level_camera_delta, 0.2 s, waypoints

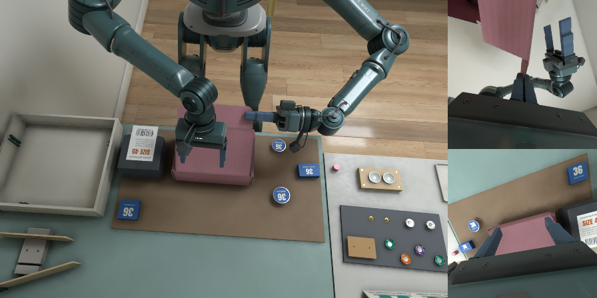R -42 743 320, 0 96 -27, -99 4 13, 90. L 78 712 434, -100 0 8, -6 -74 -67, 2. Base. Camera 926, 1 90 43, 100 -2 0

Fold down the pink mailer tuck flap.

R529540476500500500500 L500506503483500500498 B500500500
